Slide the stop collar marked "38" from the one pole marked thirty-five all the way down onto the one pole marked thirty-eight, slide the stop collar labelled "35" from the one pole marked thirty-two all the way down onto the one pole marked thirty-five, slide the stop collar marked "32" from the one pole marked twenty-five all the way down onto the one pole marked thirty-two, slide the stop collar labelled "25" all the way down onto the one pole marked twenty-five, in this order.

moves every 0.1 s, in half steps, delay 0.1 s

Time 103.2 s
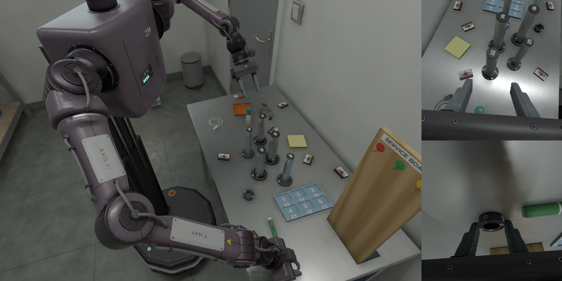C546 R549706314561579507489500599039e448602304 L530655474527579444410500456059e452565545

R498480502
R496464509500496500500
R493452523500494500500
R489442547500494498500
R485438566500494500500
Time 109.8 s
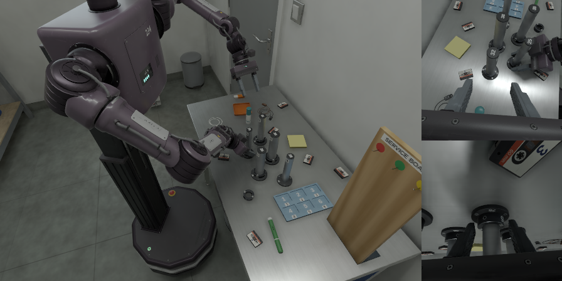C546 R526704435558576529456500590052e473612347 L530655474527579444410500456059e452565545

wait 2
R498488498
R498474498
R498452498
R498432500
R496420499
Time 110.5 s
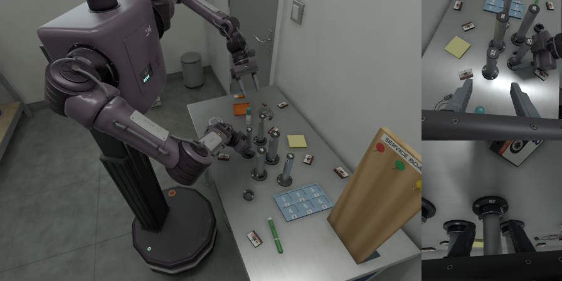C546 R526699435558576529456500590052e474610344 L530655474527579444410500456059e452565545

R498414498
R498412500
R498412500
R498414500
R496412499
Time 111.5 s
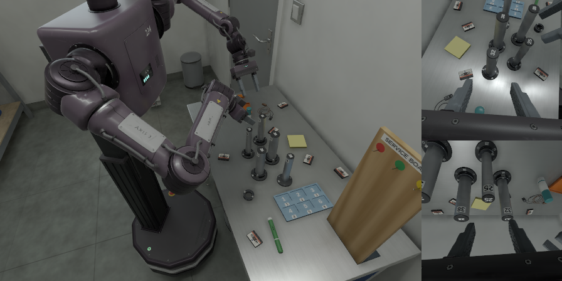C546 R522655434558576529456500590052e473606334 L530655474527579444410499456059e452565545

R475496492
R486500497
hold
hold
hold
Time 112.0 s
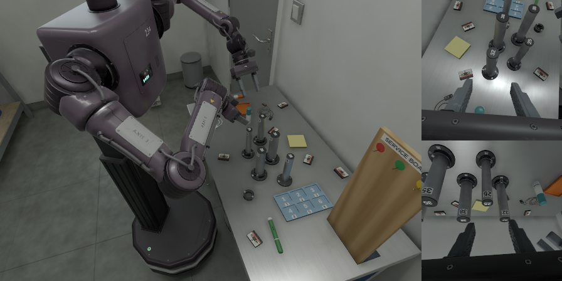C546 R517653432558576529456500590052e471608333 L530655474527579444410500456059e452565545

hold
hold
R497498497
hold
hold
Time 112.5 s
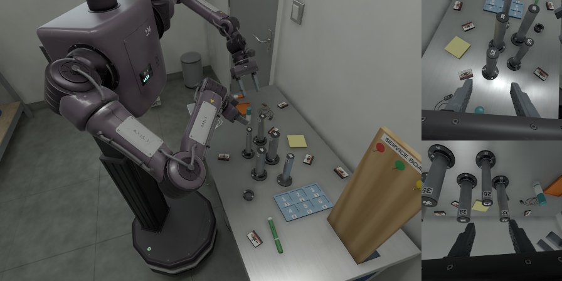C546 R516653432558576529456500590052e471608333 L530655474527579444410500456059e452565545

hold
hold
hold
hold
hold
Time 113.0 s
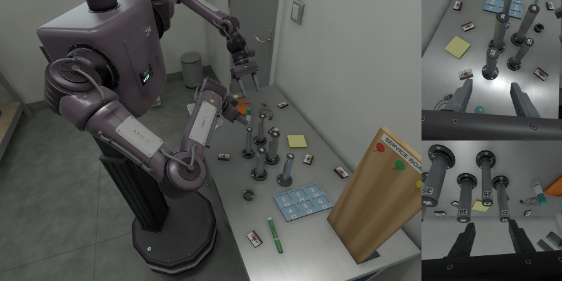C546 R516653432558576529456500590052e471608333 L530655474527579444410500456059e452565545

done
